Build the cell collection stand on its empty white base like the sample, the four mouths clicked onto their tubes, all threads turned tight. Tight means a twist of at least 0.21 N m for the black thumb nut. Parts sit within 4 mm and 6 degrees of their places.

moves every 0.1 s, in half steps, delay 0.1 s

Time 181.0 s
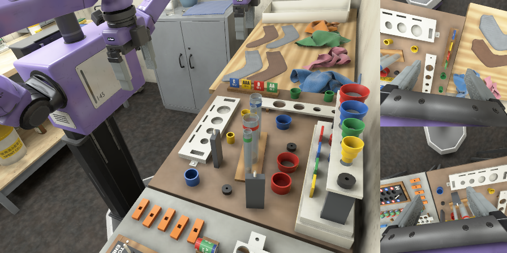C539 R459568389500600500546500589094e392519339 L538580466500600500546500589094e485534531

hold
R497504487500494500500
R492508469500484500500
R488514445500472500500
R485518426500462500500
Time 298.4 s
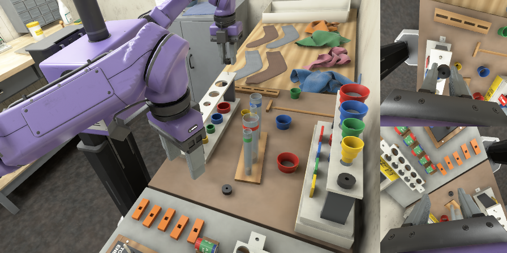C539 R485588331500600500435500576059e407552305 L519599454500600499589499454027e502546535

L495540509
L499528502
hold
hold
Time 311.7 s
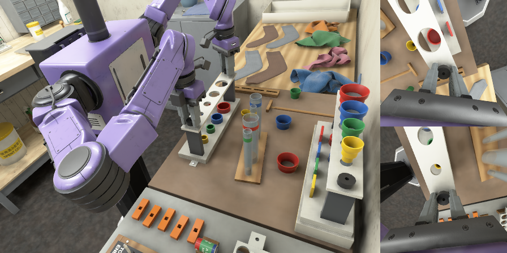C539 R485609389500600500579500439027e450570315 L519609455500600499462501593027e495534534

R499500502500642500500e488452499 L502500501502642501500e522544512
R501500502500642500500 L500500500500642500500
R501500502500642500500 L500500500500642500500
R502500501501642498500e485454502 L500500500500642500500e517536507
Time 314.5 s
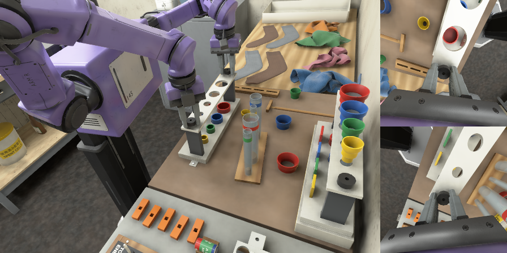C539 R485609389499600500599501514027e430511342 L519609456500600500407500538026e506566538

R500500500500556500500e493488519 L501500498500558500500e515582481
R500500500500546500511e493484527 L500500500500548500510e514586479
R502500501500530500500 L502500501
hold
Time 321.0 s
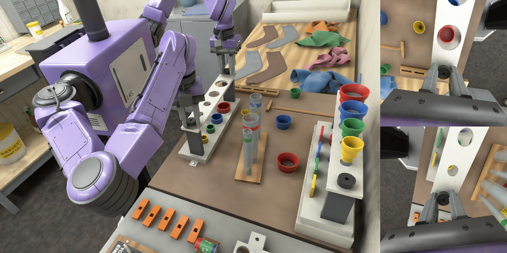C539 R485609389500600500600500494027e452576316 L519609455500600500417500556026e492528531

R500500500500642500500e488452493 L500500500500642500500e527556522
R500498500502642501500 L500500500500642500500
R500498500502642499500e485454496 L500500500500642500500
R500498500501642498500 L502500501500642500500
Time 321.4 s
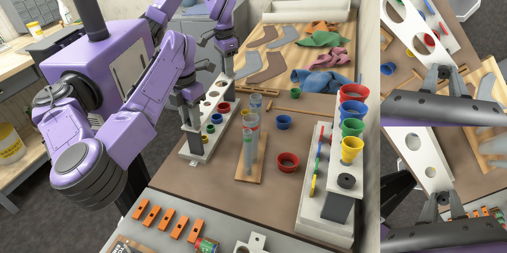C539 R485609389499600500566500425027e450567314 L519609455500600500481500598026e497537535

R500500500501642498500 L502500501500642500500e516538510
R500498500500642500500 L500500500500642500500
R500498500500642500500e487454503 L500500500500642500500e517538507
R502498501500642500500 L500500500500644500500
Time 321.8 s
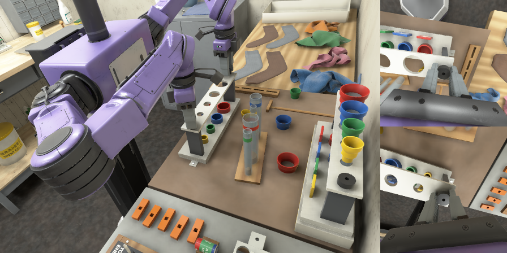C539 R485609389500600500492500400027e447559314 L519609455500600500557500582026e499543536

R501498502501644498500 L500500500500642500500
R501498502501644498500e486454507 L500500500500642500500e511532505
R500498500501642498500 L500500500500642500500
R500498500501642498500 L500500500500644500500
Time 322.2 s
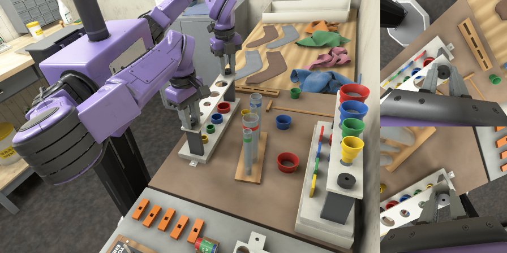C539 R485609389499600500423499437027e445551315 L519609455500600500599500516026e501548537

R500498500501642498500e482452512 L500500500500644500500
R502498501501642498500 L500500500500642500500
R502498501501642498500e483452516 L500500500498642499500e508530502
R502498501501642498500 L501500498498642499500
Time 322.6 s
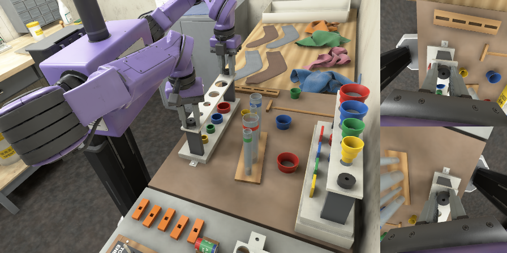C539 R485609389500600500401500511027e443543317 L519609455500600501580501440026e503552537

R500498500501642498500e482450522 L501500498498642499500
R500498500499642498500 L501500498500642500500
R501498498500642500500e482448528 L500500500500642500500
R501498498500644500500 L500500500500644500500e506528502
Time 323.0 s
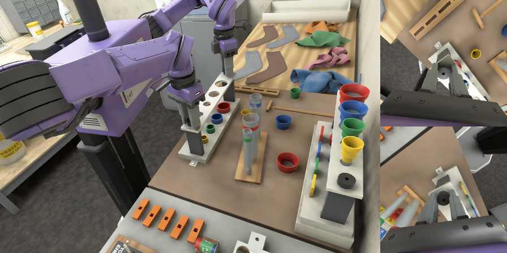C539 R485609389500600500439500579027e440535321 L519609455500600501513501401026e504557538

R500498500500644500500 L500500500498644501500
R500498500498642499500e478444542 L500500500498642501500
R500498500498642499500 L500500500498642501500
R500498500500642500500e476444550 L500500500500642500500
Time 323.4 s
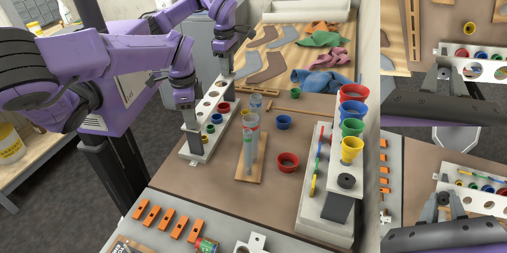C539 R485609389500600500515500599027e437526327 L519609455500600501438501422026e505561538

R500498500501642498500 L501500498500642500500
R500498500501642498500e473444561 L501500498500642500500e507526498
R500498500501638498500 L500500500500638500500
R500498500500616500500e477458554 L500500500498616499500
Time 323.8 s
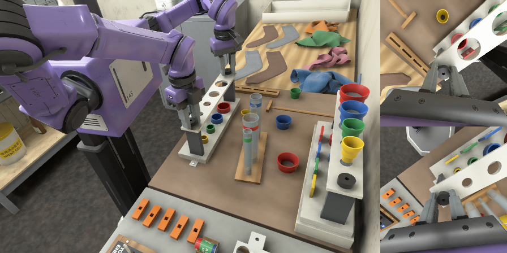C539 R485609389500600500581501559027e433516336 L519609455500600501401500490026e506564537

R500498500500588500500 L500500500498590499500
R500498500500568500500 L500500500500568500500e504530499
R500498500500558500500e487482532 L499500498500558500500e511564489
R500498500500554500511 L501500498500554500511e516592479
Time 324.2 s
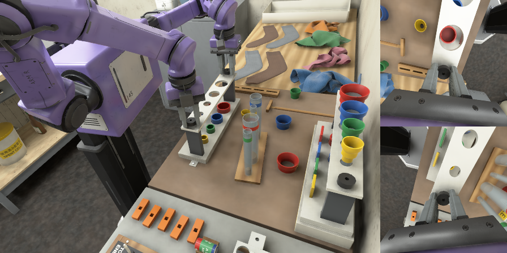C539 R485609389499600500600501505027e429510344 L519609455500600500411500546026e506567537

R500498500500540500500 L500500500500540500500e513584483
Re496490514 L502500501498524499500
hold
R500500500498500499500 L501500498500500500500
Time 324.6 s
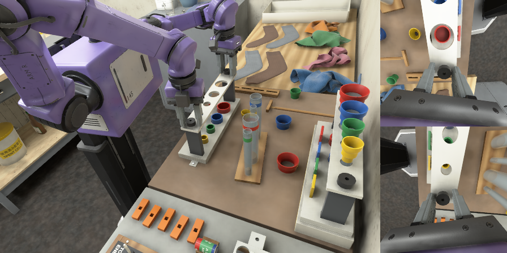C539 R485609389499600500598501480038e428508348 L519609456500600500425500566037e509580535

R500502500500464500500 L498502499500464500500
R500500500500420500500e515528452 L500502500500420500500
R500500500500382500500 L500500500500382500500
R501500498500364500500e525552422 L501498498500364500500e496472507
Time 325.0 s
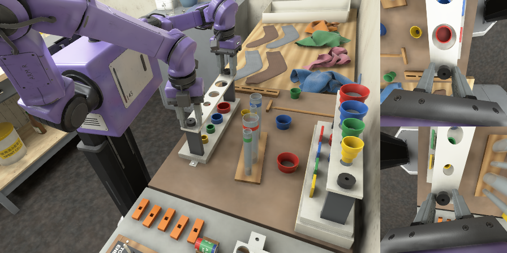C539 R485609389499600500600501495038e429509346 L519609455500600500416500555037e508579535

R501500498500360500500 L501498498500360500500
R501500498500360500500e527560429 L500498500500358500500
R500500500500360500500 L499500502500358500500
R500500500500358500500e526560441 L499500502500358500500
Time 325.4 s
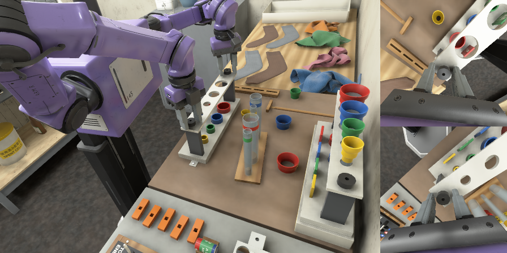C539 R485609389500600500575501566038e433517335 L519609455500600500402500481037e508574536

R500500500500358500500 L498500499500358500500e497478505
R500500500500358500500e523560454 L500500500500358500500
R500500500500358500500 L500500500500358500500
R500500500500358500500e518560463 L500500500500358500500
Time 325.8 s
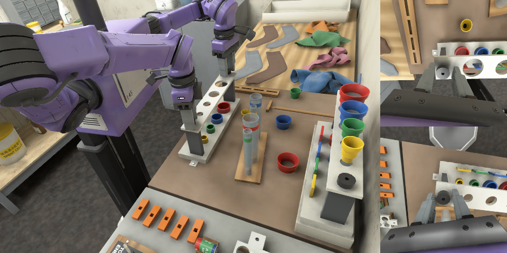C539 R485609389500600500505500600038e437527326 L519609455500600500445500416037e507570537

R500500500500358500500 L500498500501356498500
R500500500500358500500e518556470 L500498500501356498500
R500500500500358500500 L500500500500358500500
R500500500500358500500e518556478 L500500500500358500500
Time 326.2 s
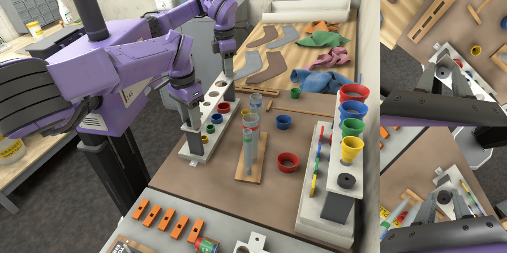C539 R485609389500600500432500573038e440536320 L519609455500600500522500402037e506566537

R500500500500358500500 L500500500500358500500
R500500500500358500500e517554482 L500500500500358500500e496480501
R500500500500358500500 L500500500500358500500
R500500500500358500500e516552488 L498500499500358500500
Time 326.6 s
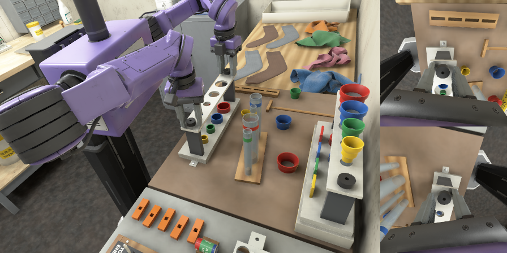C539 R485609389500600500400500502038e443545317 L519609455500600500585500448037e505562538

R500500500500358500500 L499500502500358500500
R500500500500358500500e515552492 L499498502500358500500
R500500500500358500500 L500498500500358500500
R500500500500358500500 L500498500500356500500e494480500
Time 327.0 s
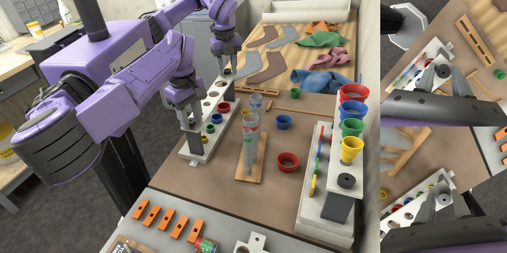C539 R485609389500600501429500430038e445553315 L519609455500600500597500525037e504558538

R500500500500358500500 L500500500500356500500
R500500500500358500500e515550498 L500500500500358500500
R500500500500358500500 L500500500500358500500e494480498
R500502500500358500500 L500500500500358500500
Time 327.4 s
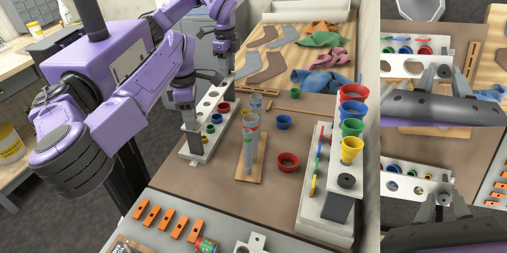C539 R485609389499600500501500400038e448560314 L519609455500600500549500587037e503554538

R500502500500358500500e514556502 L500500500500358500500
R500500500500358500500 L500500500500358500500
R500500500500358500500 L500500500500358500500e490474497
R500500500500360500500 L500498500501358498500
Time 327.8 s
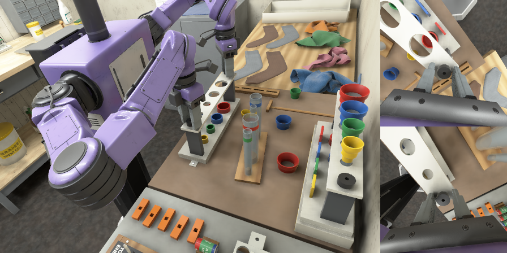C539 R485609389499600500573500431038e450569315 L519609455500600500472500596037e502550538

R500500500500376500500 L498498499501374498500e486460492
R498500499500396500500 L497500497500396500500e470422482
R498500499500412500500 L496500499500414500500e446378461
R498500499500426500500 L500500500500426500500e429356442
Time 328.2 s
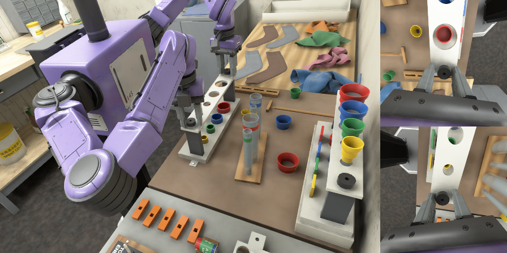C539 R485609389500600500600500496038e452576316 L519609455500600500415500553037e500544536

R500500500500448500500 L503496503501446498500e439388450
hold
hold
hold
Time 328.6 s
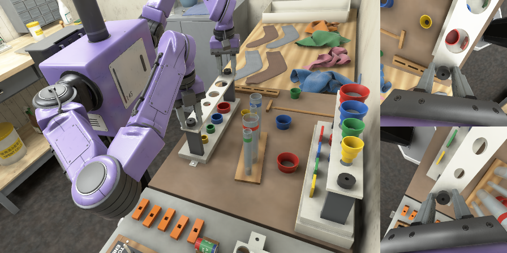C539 R485609389500600500595500530038e452580316 L519609455500600500402500522037e490525529

hold
hold
R499500498500500500484 L498500499500500500484
hold
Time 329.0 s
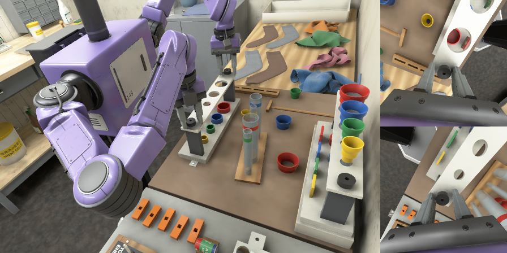C539 R485609389500600500595500531038e453580317 L519609455500600500402500521037e490524528

hold
hold
R500500500500524500500 L500500500500524500500
R500500500500566500500e495478495 L500500500500566500500
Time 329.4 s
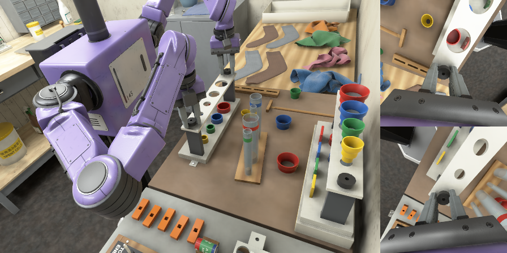C539 R485609389500600500595500531027e452580316 L519609455500600500402500521027e490525529

R500500500500606500500 L500500500500608500500
R500500500500632500500e488454491 L502500501500632500500e530554527
R500500500500640500500 L502500501500640500500
R500500500500642500500 L502500501500642500500e527556524
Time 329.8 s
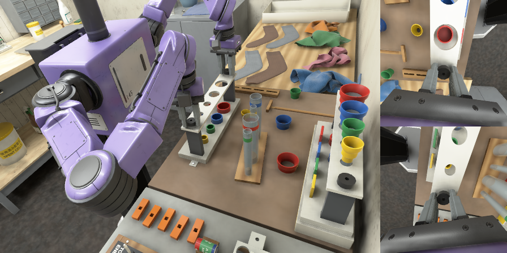C539 R485609389500600500599500485027e451575315 L519609455500600500423500563027e493529531

R500500500500642500500 L500502500500642500500
R500500500501642498500e487452494 L500502500500642500500e523548516
R500500500501642498500 L500502500500642500500
R500500500501642498500 L500502500499642502500e520546511
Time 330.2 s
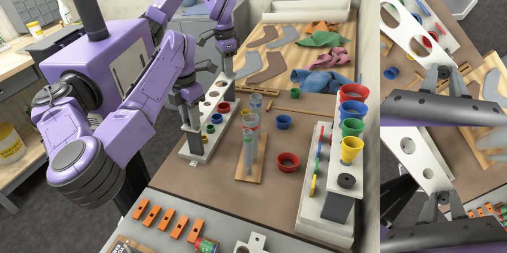C539 R485609389499600500558500418027e449566314 L519609455500600500491500600027e497537535

R502500501502642501500 L501502498500642500500
R502500501502642501500e487456503 L501502498500642500500
R502500501500642500500 L501502498500642500500
R500500500501642498500e486458505 L500502500500642500500e513534506
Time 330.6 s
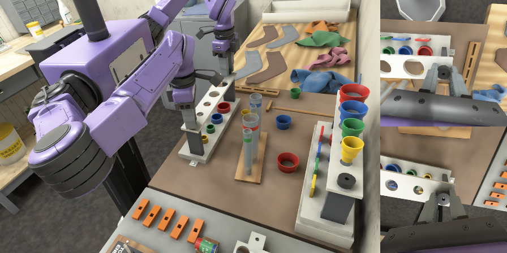C539 R485609389499600500482500402027e447558314 L519609455500600500565500576027e500544536

R500500500501642498500 L502502501500642500500
R500500500501644498500 L502502501500642500500
R502500501501644498500e485452510 L502502501500642500500e512532503
R502500501500642500500 L501502498500644500500
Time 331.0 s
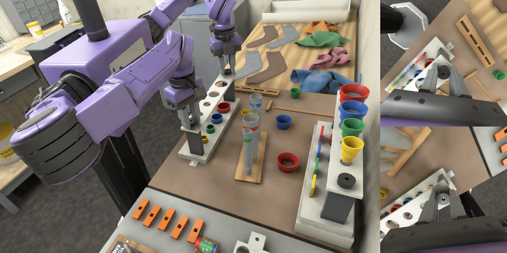C539 R485609389500600500417500444027e445550315 L519609455500600500600500506027e501549537

R502500501500642500500e486456513 L501502498500644500500
R502500501500642500500 L501502498500642500500
R502500501501642498500 L500502500500642500500
R501500498501642498500e482450520 L500502500500642500500e507528504
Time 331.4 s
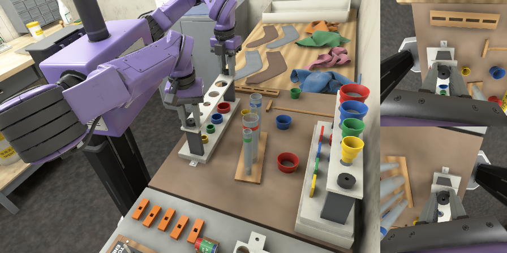C539 R485609389500600500402500521027e443543318 L519609455500600501574501432027e503553537

R501500498501642498500 L500502500498644499500
R501500498500642500500e483450526 L500502500498644499500
R500500500500642500500 L501502498500642500500
R500500500500642500500e482446537 L501502498500642500500
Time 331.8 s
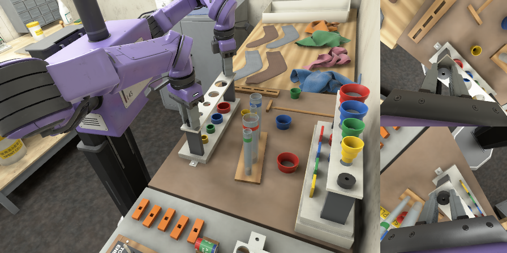C539 R485609389500600500447500585027e439534321 L519609456500600501503500400027e504557538

R500500500500642500500 L501502498500642500500
R500500500500642500500e480446542 L500502500499642502500
R500500500500644500500 L500502500499642502500
R500500500500644500500e478446552 L500502500499642502500e504530501
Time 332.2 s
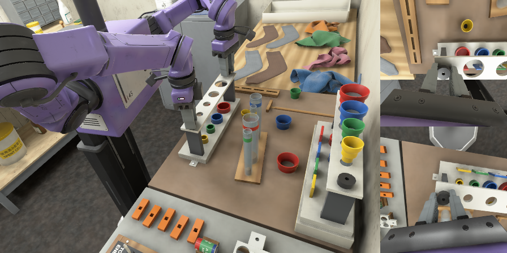C539 R485609389500600500524500597027e436525328 L519609455500600501430501428027e505561538

R500500500500642500500 L500502500500644500500
R500500500500642500500e475446564 L500502500498644499500
R500500500500628500500 L500502500498628499500
R500500500500602500500e482464551 L500502500500602500500
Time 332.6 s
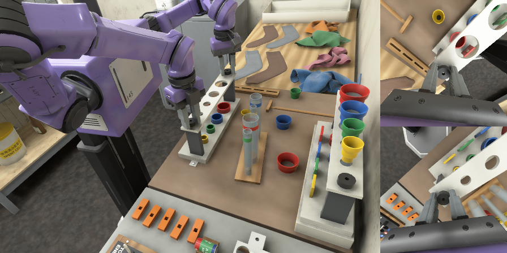C539 R485609389500600500587500550027e432515337 L519609455500600500400500500027e506565537

R502500501500576500500 L500502500500576500500e505524495
R502500499500560500500e494488521 L501502498500562500500e511552490
R501500498500556500500e489482532 L501502498500556500500e515582483
R500500500500548500510 L501502498500548500510e514590479
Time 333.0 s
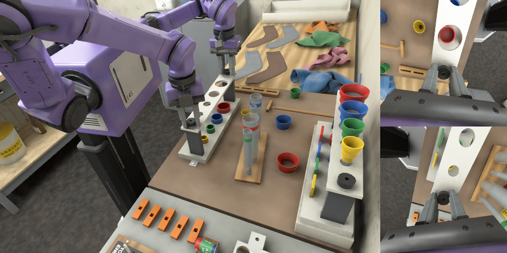C539 R485609389499600500600501501027e430510344 L519609455500600500413500549027e507569537

R500500500498532499500 L502502501500532500500
hold
L500500500
R500500500500484500500 L499498498500484500500
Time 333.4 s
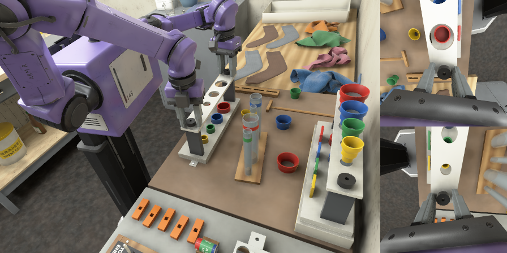C539 R485609389499600500598500480037e428508348 L519610456500600500426500567037e509580535

R500500500500442500500e512520464 L499498498500442500500
R500500500500400500500 L500500500498400499500
R501500498500372500500e526548426 L500500500500372500500e495476509
R501500498500362500500 L500500500500362500500
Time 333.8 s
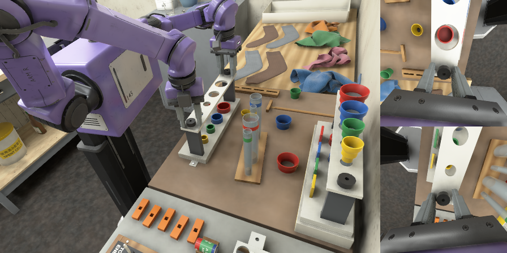C539 R485609389500600500600500504037e430510344 L519610455500600500412500547037e508578535

R500500500500360500500e527558429 L500500500500358500500
R500500500500358500500 L500500500500358500500
R500500500500358500500e527564439 L500500500500358500500
R500500500500358500500 L500500500500358500500
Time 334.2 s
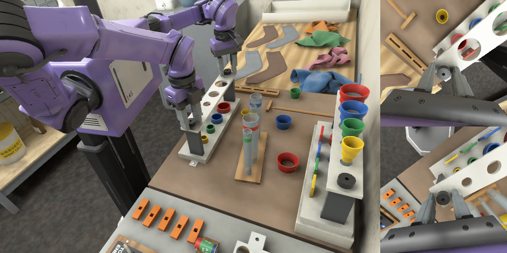C539 R485609389500600499568500573037e434519333 L519610455500600500404500471037e508574536

R500502500500358500500e523562452 L500500500501358498500e497478505
R500502500500358500500 L500500500501358498500
R500500500500358500500e521558462 L500500500500358500500
R500500500500360500500 L499498502500358500500
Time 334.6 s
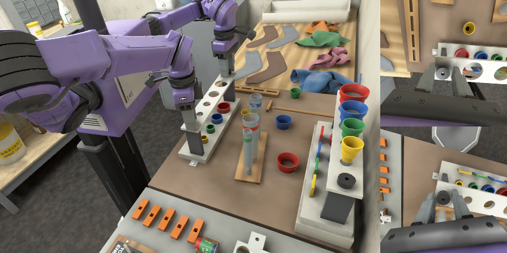C539 R485610389501600500495500600037e438529325 L519610455500600500454500411037e507569537

R500500500500358500500e520556470 L500498500500358500500e495478503
R500500500500358500500 L500500500500358500500
R500500500500358500500e519556476 L500500500500358500500
R500500500500358500500 L500500500500356500500
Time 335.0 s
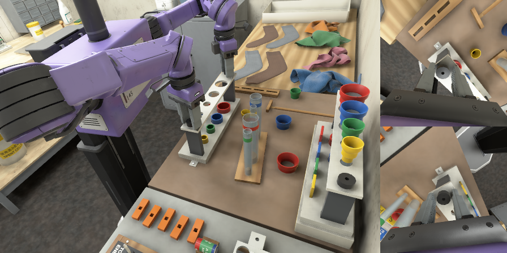C539 R485610389500600500425500566037e441538320 L519610455500600500531500405037e506565537

R500500500500358500500e517554482 L500500500500356500500e496480501
R500500500498358499500 L500500500500358500500
R500500500498358499500e518552488 L500500500500358500500
R500500500500358500500 L500498500500358500500
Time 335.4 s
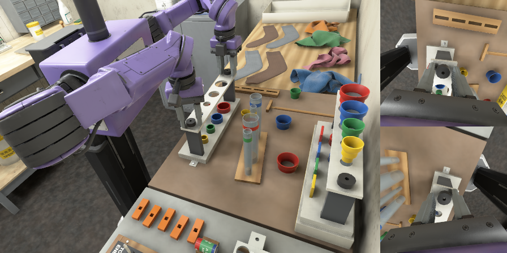C539 R485609389500600501400500492037e443546316 L519610455500600500590500457037e505562538

R500500500500358500500 L500498500500358500500e494478500
R500500500500358500500 L500498500500358500500
R500500500500358500500e514552493 L498500499500358500500e496484499
R500500500500358500500 L500500500500358500500
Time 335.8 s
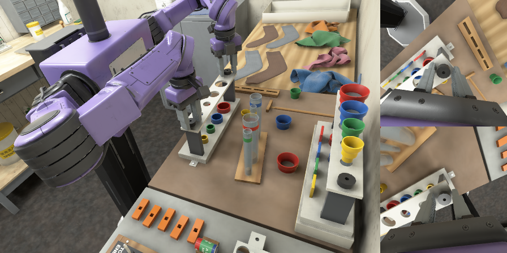C539 R485609389500600500436500423037e446554315 L519610455500600500594500534037e504558538

R500502500500358500500 L500500500500358500500
R501502498500358500500e511550497 L500500500500356500500
R500500500500358500500 L500500500500356500500
R500500500500358500500e514556502 L498500499500358500500e492478498
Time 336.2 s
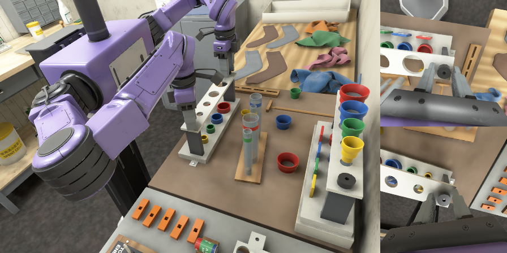C539 R485610389500600500511500401037e448562314 L519610455500600500541500591037e503554538

R500500500500358500500 L500500500500358500500
R500500500500358500500 L500500500500358500500e492478498
R500500500500358500500 L500498500500358500500
R498500499500366500500e512554509 L500498500500366500500
